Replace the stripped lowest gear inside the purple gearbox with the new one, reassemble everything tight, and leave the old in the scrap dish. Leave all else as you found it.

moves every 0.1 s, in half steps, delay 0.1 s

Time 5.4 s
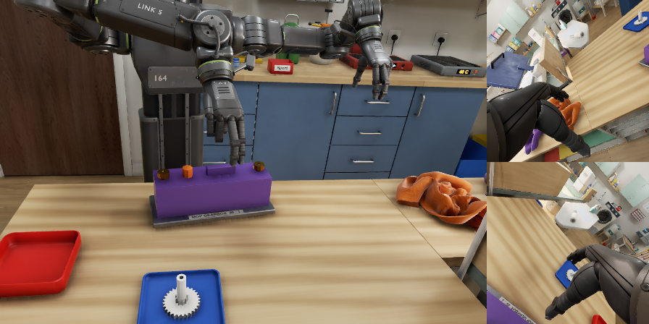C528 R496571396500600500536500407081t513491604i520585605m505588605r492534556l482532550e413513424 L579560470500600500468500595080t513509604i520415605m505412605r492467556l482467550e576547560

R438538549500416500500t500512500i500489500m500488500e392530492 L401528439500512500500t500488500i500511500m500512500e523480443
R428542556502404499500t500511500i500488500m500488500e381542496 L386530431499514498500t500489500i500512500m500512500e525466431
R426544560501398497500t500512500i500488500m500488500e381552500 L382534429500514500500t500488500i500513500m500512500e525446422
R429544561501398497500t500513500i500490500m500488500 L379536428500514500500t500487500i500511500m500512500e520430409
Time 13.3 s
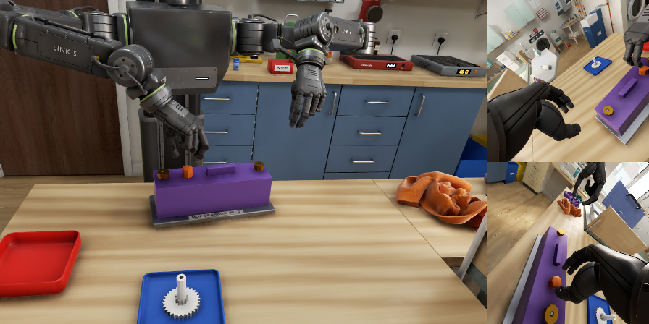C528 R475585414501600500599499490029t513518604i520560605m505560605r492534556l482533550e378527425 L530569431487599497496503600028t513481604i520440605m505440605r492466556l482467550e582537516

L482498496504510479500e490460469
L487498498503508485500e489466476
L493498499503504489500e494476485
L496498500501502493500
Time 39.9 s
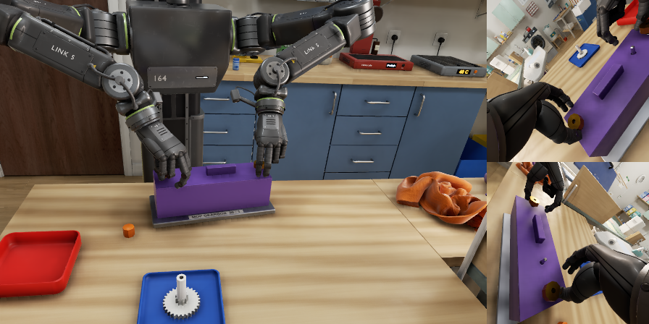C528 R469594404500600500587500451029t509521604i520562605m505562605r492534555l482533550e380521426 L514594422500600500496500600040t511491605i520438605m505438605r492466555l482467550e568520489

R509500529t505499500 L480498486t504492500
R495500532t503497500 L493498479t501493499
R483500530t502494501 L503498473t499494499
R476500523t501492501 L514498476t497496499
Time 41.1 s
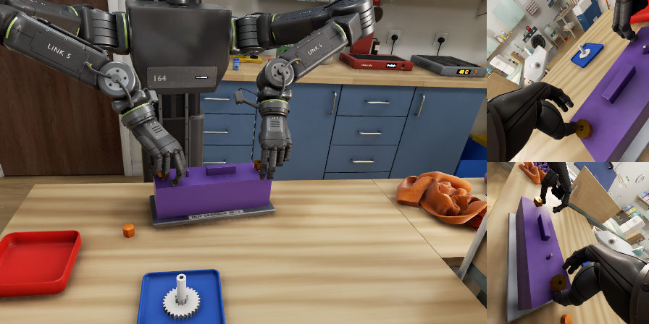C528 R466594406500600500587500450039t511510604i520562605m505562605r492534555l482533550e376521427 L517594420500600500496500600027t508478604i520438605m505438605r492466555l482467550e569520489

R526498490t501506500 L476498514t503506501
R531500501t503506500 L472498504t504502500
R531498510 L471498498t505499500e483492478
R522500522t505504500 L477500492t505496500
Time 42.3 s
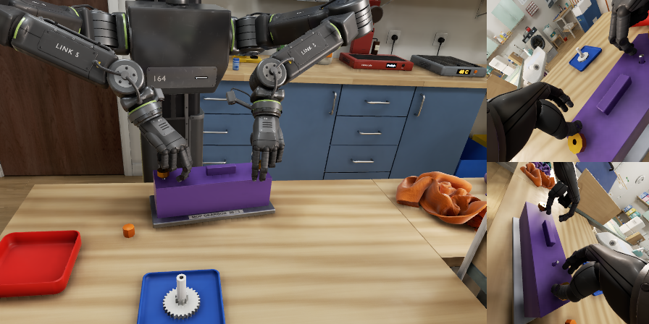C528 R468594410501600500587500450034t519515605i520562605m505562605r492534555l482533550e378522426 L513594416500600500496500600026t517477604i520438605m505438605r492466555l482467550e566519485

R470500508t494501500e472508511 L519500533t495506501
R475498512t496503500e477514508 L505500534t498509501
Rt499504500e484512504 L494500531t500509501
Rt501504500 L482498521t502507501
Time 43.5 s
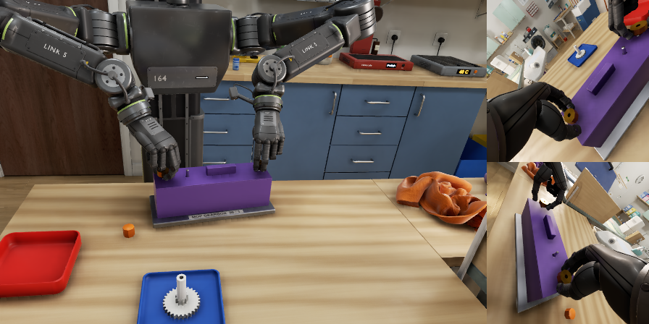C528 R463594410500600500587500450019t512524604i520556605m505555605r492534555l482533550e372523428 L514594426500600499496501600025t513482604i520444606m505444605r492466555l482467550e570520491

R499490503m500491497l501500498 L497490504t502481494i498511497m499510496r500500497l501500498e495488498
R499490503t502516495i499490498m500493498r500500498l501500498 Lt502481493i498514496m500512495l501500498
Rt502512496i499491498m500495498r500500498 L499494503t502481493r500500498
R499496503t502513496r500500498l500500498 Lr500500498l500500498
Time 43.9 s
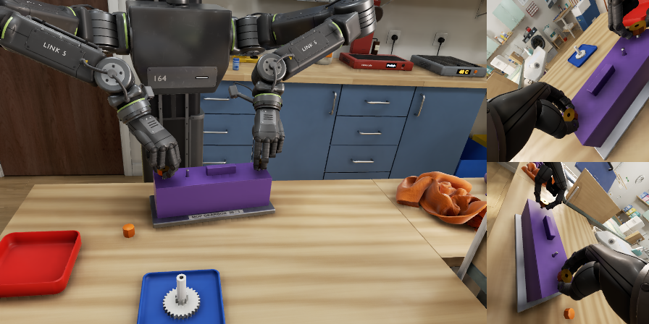C528 R463593410500600500587500450016t512526604i520556605m505554604r492534552l483533547e372523429 L513593426500600500496500600016t513475604i520445605m505445605r492467552l483467547e569519491

Rr500500498l500500498 Lr500500498l500500498
Rr500500498
Lr500499498l500499498
Rr499501498l500501499
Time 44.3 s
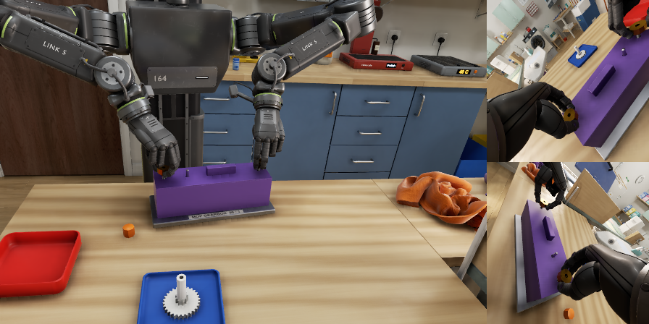C528 R463592410500600500587500450017t512526604i520556605m505554604r492534549l483533545e372522429 L514593426500600500496500600016t513475604i520446605m506446605r492466549l482467544e569519491

hold
R502498503
Lm499511496r500499499l500499499
Rr500501499l500501499
hold
Lt502482494r499499499l500499500
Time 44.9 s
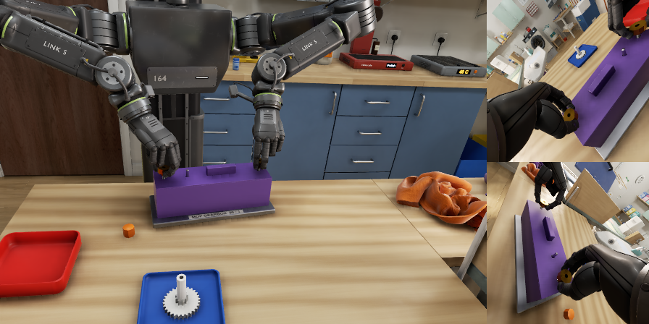C528 R463592411500600500587500450017t512525604i520556605m505554604r491535548l482534544e372522429 L513593426500600500496500600016t513475604i520446605m505446605r492465548l482466543e569519491

hold
Lt501483494i498512496m500510496
R497488504 L500488504t501484494i498511496
R496470505500496500500 L500470504500498500500t501485495m500509497
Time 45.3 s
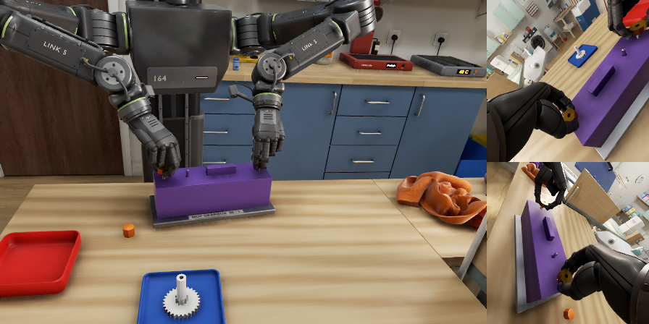C528 R463592411500600500587500450017t512525604i520556605m505554604r492535547l482535543e372522429 L513593426500600500496500600016t513475604i520446605m505446605r491464547l482465543e569519491

R477466513500478500500 L511466515500480500500
R447482528501446502500e437520531 L527480528500448500500t501483494i498512496m500510496
R420508541500418500500e415550541 L544506542500420500500t502481493
R403534548500400500500t502516494i499491497m500494498r500501499 L553532548500402500500e491508480
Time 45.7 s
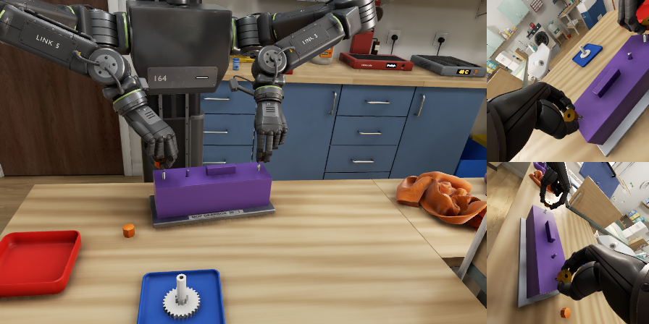C528 R460589412500600500592500460017t512525604i520556605m505554604r492535547l482535543e368521431 L515589428500600500486500599016t513476604i520447605m505446605r491464547l482465543e570517493

R404558545501400497500t503518494i498489497m500493498 L553558548500400500500e476502461
R413578542501408497500t503520492i498488496m500492497 L549582546499408498500e460494442
R435594532502430499500 L538598536501428497500e452498431
R462606522502456499500t503521492i498487496m499491497 L527608524501456497500e457520432
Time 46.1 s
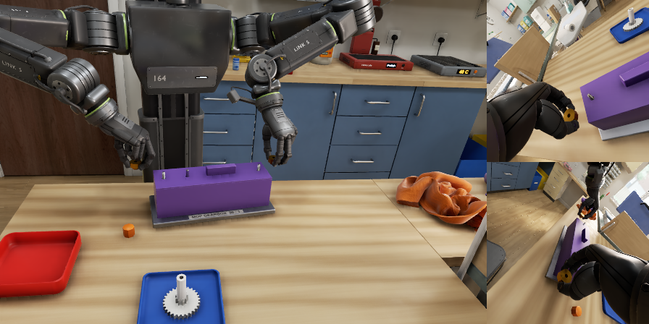C528 R445596419500600499599500512016t512526604i520556605m505554604r492536547l482535543e355533438 L523597435499600500438499578016t513476604i520447605m505446605r491464547l482465543e567517488

R482602513 L514602513e468538442
R495582507 L506582506500492500500e482542460
R498554505t501511497i499493498m500496498 L502554503t500490497i499506498m500505498
R500528504t500501500i501500500m501500500 L500528504t499500500i500501500m500501500
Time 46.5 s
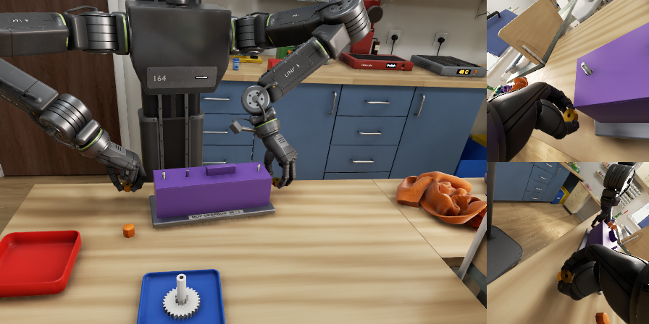C528 R440613421500600501595500531016t512526604i520556605m504553605r492536547l482535543e356539437 L526613438500600500424500565016t513476604i520447605m505446605r491464547l482465543e561521479

R499512503t500499500i500501500m501501500 L500512504t500501500i500499500m500499500
Rt500499500i500502500m500502500 Lt500501500i500498500m500498500
Rt500499500i500502500m500502500 Lt501501500i500498500m500498500
Rt500498500i500503500m500503500 Lt500502500i500497500m500497500
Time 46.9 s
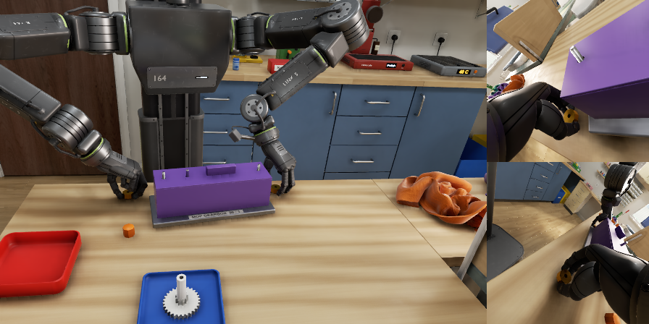C528 R440617422500600500595500531020t512524604i520557605m505555605r492536547l482535543e357541436 L526617438500600500424500564020t513478604i520445605m505445605r491464547l482465543e561524477

Rt500494500i500504500m500505500r500499503l500500502 Lt500505500i500494500m500494500r500500502l500502502
Rl500499503 Lt500504500i500495500r500501503l500501502
Rt501496500i500501500m500503500r500499506l500498505 Lr501502504l501502505
Rr500500504 Lr500501505l500500503
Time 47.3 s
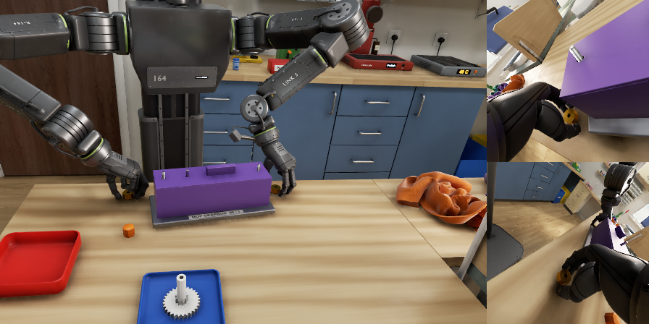C528 R440617422500600500595500531029t512519604i520561605m505560605r492535549l482534545e357541436 L527617438500600500424500565030t513482604i520439605m505439605r491465549l481466544e561524477

Rr500500502l500500502 Lm501500500r500500503l500500502
Rr500500502l501500501 L503500501r500499503l500500501
Rl501500501 Lr500500502l500500501
Ll500500501
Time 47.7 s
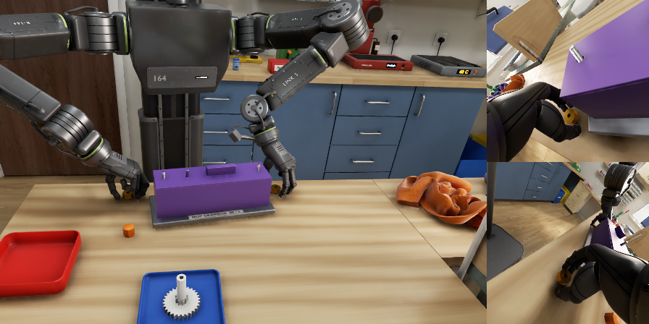C528 R440617422500600500595500531031t513518604i520561605m505561605r492535553l482533548e357541436 L527617438500600500424500565031t513483604i520438605m505439605r492466554l482466548e561524477

Rr500500501l500500501 Ll500500501
Rl500500501
Ll501500501
R501496502r500499501 L499494503t500503501i500497500m500497500
R501476502 L499476503t500509501i500491500m500491500
R503450501500502500500t500502500i500497500m500498500 L498452501t500514500i500486500m500486500l500501501
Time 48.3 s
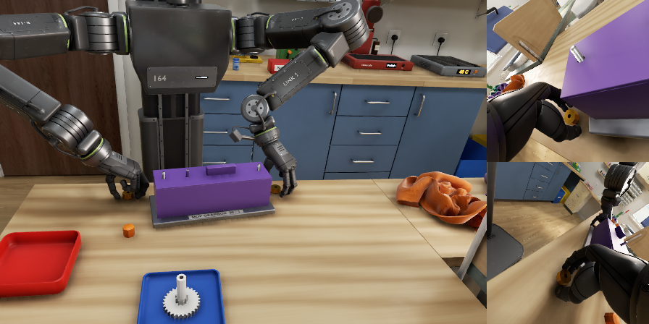C528 R440616422500600500595500531031t513518604i520561605m505561605r492534555l482533550e357541436 L527617438500600500424500565035t513485605i520437605m506437605r492466555l482467549e561524477

R511418487500514500500t500503500i500498500m500499500 L497420499500502500500t500516500i500484500m500483500e502444529
R522398469498528501500t501510498i499495499m500495499r500500498l500500499 L489396497500506500500t500517499i500483499m500483500e499428535
R537394443498548501500t500500501i500499500m500499500r499500500l501500500 L464390486500516500500t500514498m500486499
R549402424500564500500t500507499i499495499m500496499r500500499l500500499 L439402470500526500500i500492499m500492500
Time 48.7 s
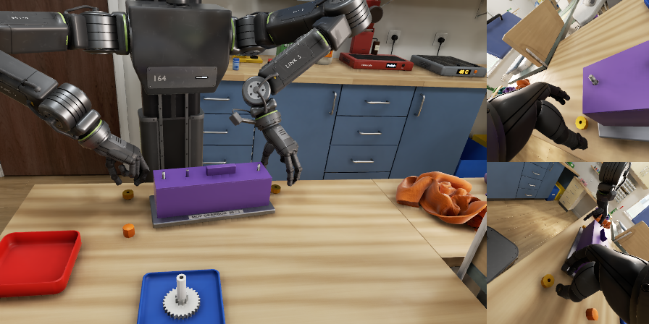C528 R442604418500600500598500522022t513523603i520557605m505558605r492534555l482533549e355537438 L526604437499600500425500566076t513505604i520416605m506416606r492466555l482467550e562517481

R559416409500576500500t499497501i500501501m500500501r500500501l500500501e545440474 L416426458500536500500t500504499
R563424400500582500500e557434470 L403450449500542500500
R566428396499586498500e574426468 L394466447500546500500
R567430395497588499500 L392476446500548500500
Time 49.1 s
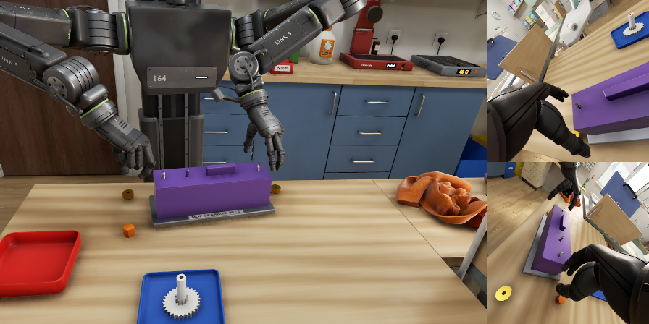C528 R451590403499600501598501481024t512522604i520558606m505558605r492534555l482533550e361528434 L512592430500600500439500579080t513510603i520411604m506411606r492466555l482467550e556508481

R567432398497586499500 L393480448498548501500e440492454
R563436405497582499500 L396482450498546501500
R552448420497566499500 L416486460498538501500
R538460442497550499500 L438490471498528501500
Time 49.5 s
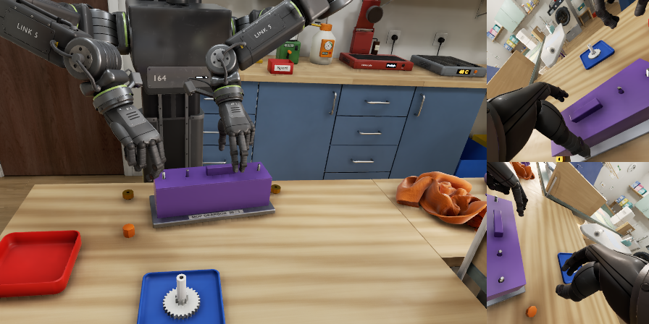C528 R461579387500600501579501438025t512521604i520558606m505558605r492534555l482533550e374517429 L495589422501600500462500592080t513511603i520411604m506411606r492466555l482467550e546506473

R523476467497530499500 L463494484
hold
hold
L498498501
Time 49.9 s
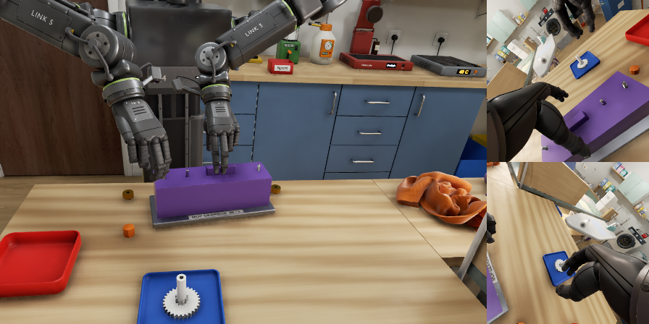C528 R465576381500600501567500425025t512521604i520558606m505558605r492534555l482533550e382513428 L489588419500600500471500596080t513511603i520411604m506411606r492466555l482467550e542507470

hold
hold
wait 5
L501514502500502500500
L501530502
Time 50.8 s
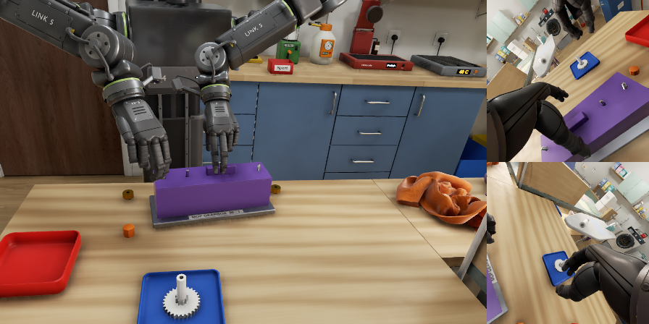C528 R465576381500600500567500425025t512521604i520558606m505558605r492534555l482533550e382513428 L489588418500600499471500596080t513511603i520411604m506411606r492466555l482467550e542507470

L501548502e495528482
L500558504t500492501i500506501m500503499e490532478
L500554504t500486501i500511501m500508499
L500544504t500486501i500514501m500512500
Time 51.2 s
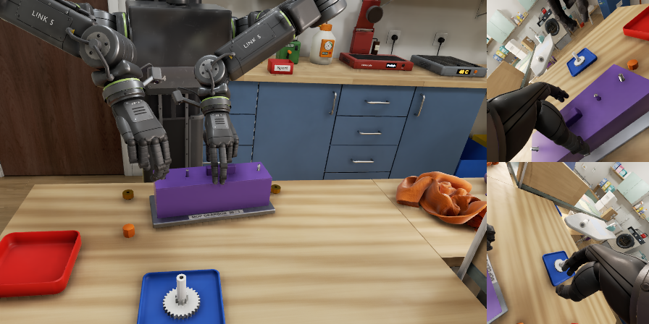C528 R465576381500600500567500425025t512521604i520558606m505558605r492534555l482533550e382513428 L489596418500600500471500596079t513506604i520415605m506413605r492466555l482467550e541510468

L499526503t500498500i500505500m500512500
L501514502t500490501i499505501m499503500l501500499
Lt500479501i499510502m499507501r500500498l501500498
Lt501471499i499514502m500510500r500500498
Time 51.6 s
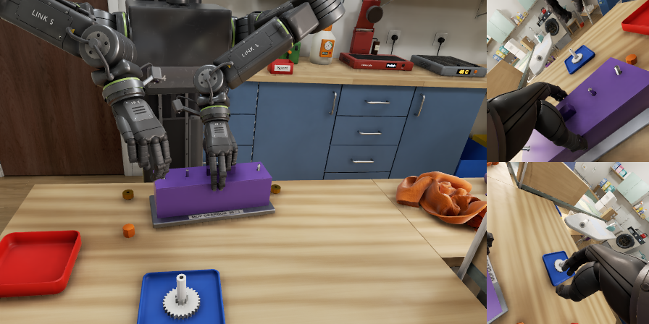C528 R465576381500600500567500425025t512521604i520558606m505558605r492534555l482533550e382513428 L489599418500600499471501596071t513502604i520418605m505418605r492466554l482467549e540513466

Lr500500498l501500498
L501504502m500511500r500500498l501500498
L501486502r500500498
L501464502r500500498l500500498
L501436502
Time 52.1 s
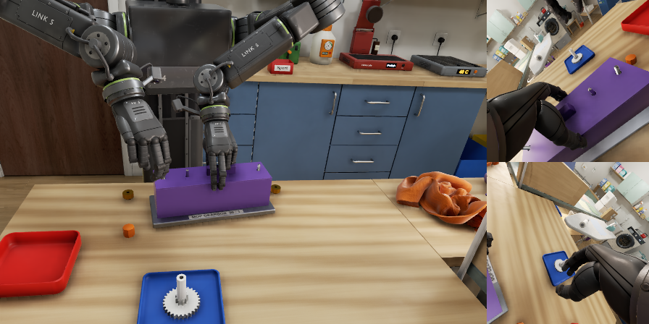C528 R465576381500600500567500425025t512521604i520558606m505558605r492534555l482533550e382513428 L489599418500600500471500596070t513501604i520418605m506417605r492466551l483467547e540513466

L499414503r500500498l500500498e507448533
L500404504500500500500e506444536
L501400502e505444538
L503396501t501474499r500499498l500499499
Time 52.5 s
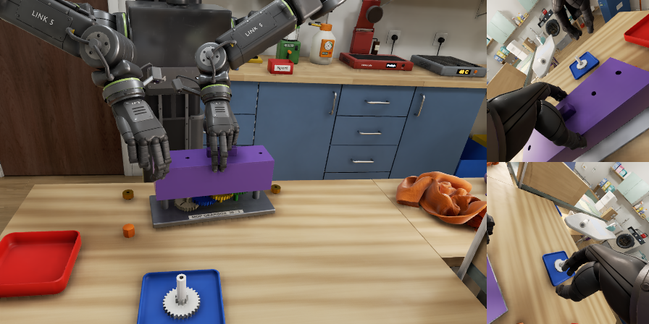C528 R465576381500600500567500425025t512521604i520558606m505558605r492534555l482533550e382513428 L489586418500600500471500596070t513500604i520418605m506417605r492466549l482467545e542507470

L509400495
L537428479
L569462459
L594502443e546528516
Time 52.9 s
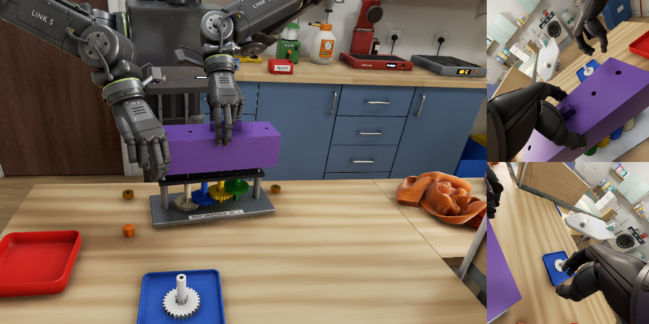C528 R465576381500600500567500425025t512521604i520558606m505558605r492534555l482533550e382513428 L491572416500600500471500596070t512501604i520418605m506417605r492465548l482466544e544499477

L605530434e545540507
L607550433e538548499
L604560437e532554491
L596574442
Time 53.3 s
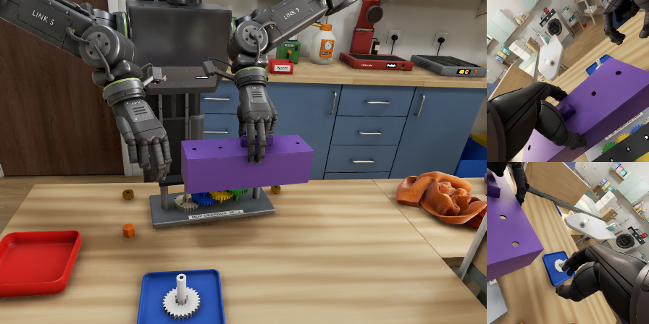C528 R465576381500600500567500425025t512521604i520558606m505558605r492534555l482533550e382513428 L508576405499600501471499596070t512501604i520418605m506417605r492465548l482466544e551505479

L583588451e529576482
L559602467e524588477
L533610481
L513596495
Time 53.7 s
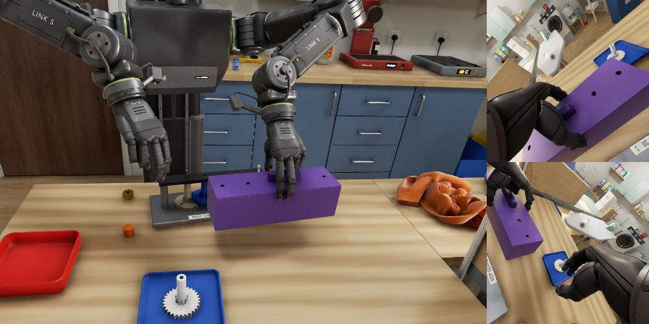C528 R465576381500600500567500425025t512521604i520558606m505558605r492534555l482533550e382513428 L521591397500600501471499596070t512501604i520418605m506417605r492465548l482466544e556516476

L503574501t501480500i499511501m500509500r500499499l500499499
L497544504t500493501i500504501m500503500l500499500
L497522504t500501500i500499500m500499500r500501500l500500501
Lt500501500i500499500m500499500r500501501l500501501
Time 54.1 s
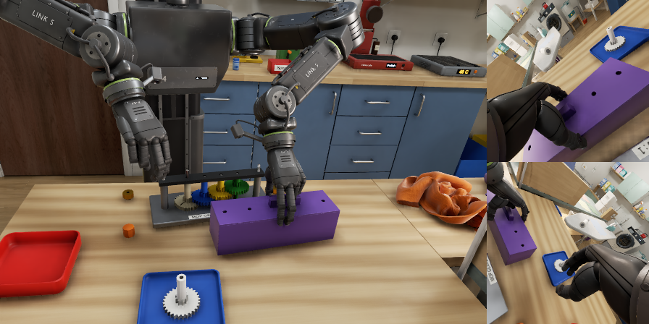C528 R465576381500600500567500425025t512521604i520558606m505558605r492534555l482533550e382513428 L522603397500600500471500596072t512502604i520417605m506417605r492464547l482466543e557525474

Lt500501500i500498500m500498500
Lt500501500i500498500m500498500
Lt500506499i500495499m500495500r500500501
Lt501507499r500501504l501501502
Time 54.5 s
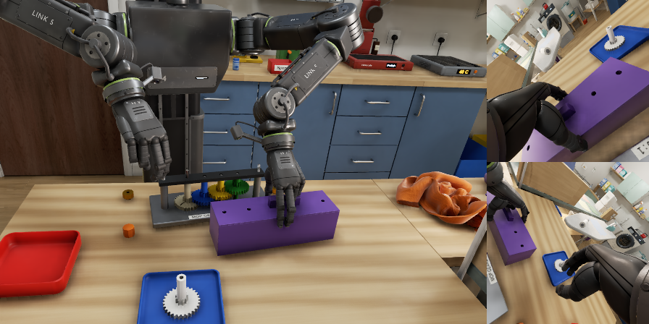C528 R465576381500600500567500425025t512521604i520558606m505558605r492534555l482533550e382513428 L522603397500600500471500596077t512504604i520414605m506414605r492465548l482467544e557526473

Ll501502502
Lr499499506l500500504
Lr499500507
Lr499499506l500500502
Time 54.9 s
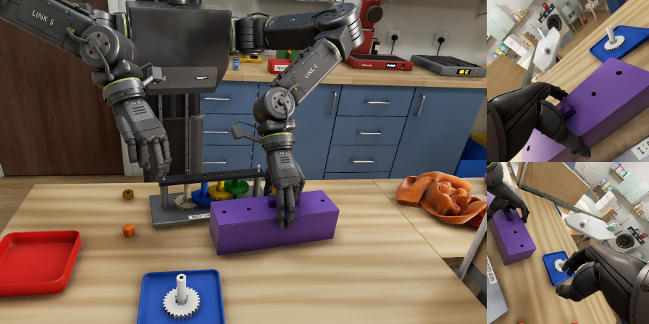C528 R465576381500600500567500425025t512521604i520558606m505558605r492534555l482533550e382513428 L522603397500600500471500596080t513511603i520411604m506411605r492466553l482468548e557526473

Lr500500505l500500501
L501496502l501500501
L501480502t500499500
L491462508t500495501i500508501m500505500r500500501
L465446524t500490501i500514501m500510500r500500498e494464506
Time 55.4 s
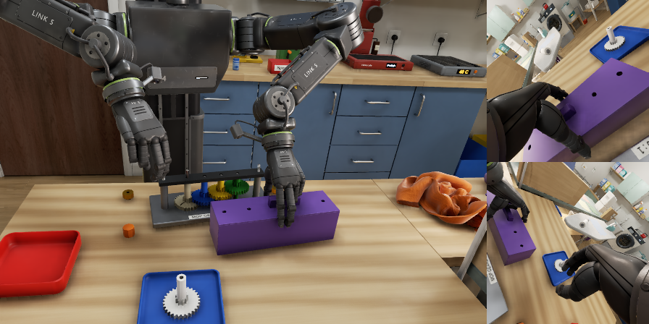C528 R465576381500600500567500425025t512521604i520558606m505558605r492534555l482533550e382513428 L522602397500600500471500596080t513511603i520411604m506411605r491466558l482467550e557525473

L437444543t500486501i500515501m500512500e485458502
L412456559t500488500i500513500m500512500r500500498e475462491
L400470568t499491500i500511500m500512500e469470485
L395482571t500490500i500505500m500511500e462476478
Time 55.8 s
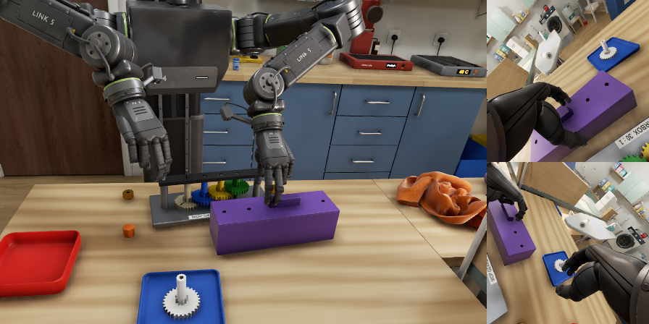C528 R465576381500600500567500425025t512521604i520558606m505558605r492534555l482533550e382513428 L514594402500600499471501596058t513497604i520428605m506424605r491466556l482467550e556519474

L397488570t500494500i500503500m500505500
L400492568t500495500m500503500
L413498558t500497500i500503500m500502500
L438508542t500500501i500501500m500501500
